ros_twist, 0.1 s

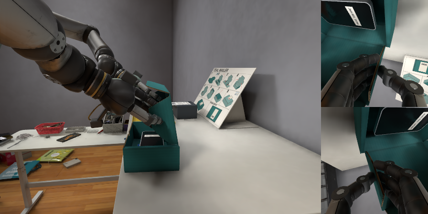R 578 -87 146, 78 27 -57, -17 96 21, 0, tips 0 -6 143, 23 7 146, 0 8 146, -23 9 147. L 592 124 144, 73 -37 -57, 30 93 -21, 0, tips 0 12 142, 23 0 145, 0 -2 145, -23 -4 147. Base. Camera 538 -509 269, 12 97 -22, 99 -12 -1

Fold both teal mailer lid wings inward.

right_twist: {linear: {x: -0.020, y: 0.028, z: -0.021}, angular: {x: 0.10, y: -0.30, z: -0.34}}
right_gripper: {position: 0.000}
right_thumb: {thumb_x: 0.000, thumb_y: -0.018, thumb_z: 0.005}
right_index: {index_x: 0.000, index_y: 0.000, index_z: 0.000}
right_middle: {middle_x: 0.000, middle_y: -0.014, middle_z: -0.005}
right_ring: {ring_x: 0.000, ring_y: -0.011, ring_z: -0.004}
left_twist: {linear: {x: -0.023, y: -0.020, z: -0.020}, angular: {x: -0.16, y: -0.27, z: 0.36}}
left_gripper: {position: 0.000}
left_thumb: {thumb_x: 0.000, thumb_y: 0.000, thumb_z: 0.000}
left_index: {index_x: 0.000, index_y: 0.000, index_z: 0.000}
left_middle: {middle_x: 0.000, middle_y: 0.000, middle_z: 0.000}
left_ring: {ring_x: 0.000, ring_y: 0.000, ring_z: 0.000}
cmd_vel: {linear: {x: 0.000, y: 0.000}, angular: {z: 0.00}}
